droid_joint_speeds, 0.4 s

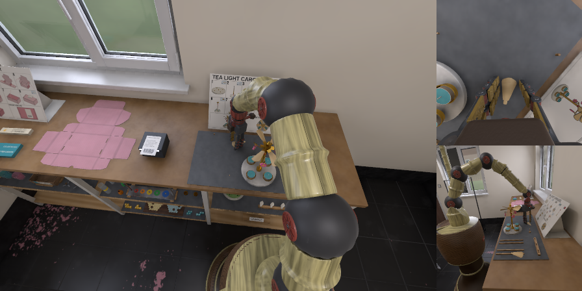R joints -10 27 34 76 0 42 -110, 654 116 29, 0 0 -100, 86 51 0, 49. Torso joints 185. Base. Camera 50 195 865, 57 1 -82, 2 -100 0

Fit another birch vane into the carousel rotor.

[-0.01, 0.00, 0.00, 0.00, -0.02, 0.00, 0.03, 0.74, 0.000, 0.000, 0.000, 0.000]
